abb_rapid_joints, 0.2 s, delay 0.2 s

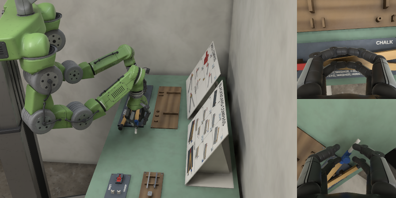R joints -28 -17 75 55 61 -148 -119, 439 -4 65, 0 1 -100, -89 -46 0, 28, tips 18 -22 146, 18 22 147, -18 22 146, -18 -22 147. L joints 21 -34 94 42 46 -107 83, 503 305 44, 29 -12 -95, -36 -93 0, 0, tips 18 8 130, 18 -5 130, -18 -6 129, -18 7 129. Torso joints 675. Base. Camera 292 -1435 1035, 12 85 -51, 99 -16 -4
T_ROB_R: MoveAbsJ [-28.0,-17.1,74.7,55.3,61.0,-148.2,-118.6], vmax, fine, tool0;
T_ROB_R: g_MoveTo 28.4;
T_ROB_R: Set_thumb [18.4,-22.4,146.3];
T_ROB_R: Set_index [18.4,22.0,146.8];
T_ROB_R: Set_middle [-18.4,22.3,146.5];
T_ROB_R: Set_ring [-18.4,-21.8,146.7];
T_ROB_L: MoveAbsJ [21.3,-33.7,93.5,41.7,46.4,-107.1,82.6], vmax, fine, tool0;
T_ROB_L: g_MoveTo 0.0;
T_ROB_L: Set_thumb [18.0,8.2,129.9];
T_ROB_L: Set_index [18.4,-4.6,130.0];
T_ROB_L: Set_middle [-18.4,-6.5,128.8];
T_ROB_L: Set_ring [-18.4,6.5,128.9];
Set_torso [675.4];
Set_base [0.0,0.0,0.0];

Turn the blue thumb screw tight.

T_ROB_R: MoveAbsJ [-29.2,-9.6,65.1,60.0,66.8,-155.4,-165.2], vmax, fine, tool0;
T_ROB_R: Set_index [18.4,21.9,146.8];
T_ROB_R: Set_middle [-18.4,22.2,146.8];
T_ROB_R: Set_ring [-18.4,-22.1,146.8];
T_ROB_L: MoveAbsJ [21.3,-33.8,93.6,41.8,46.5,-107.2,82.6], vmax, fine, tool0;
T_ROB_L: Set_thumb [18.0,6.4,129.3];
T_ROB_L: Set_index [18.4,-2.6,128.6];
T_ROB_L: Set_middle [-18.4,-5.3,128.8];
T_ROB_L: Set_ring [-18.4,5.2,128.8];
Set_torso [673.4];
Set_base [0.0,0.1,0.0];
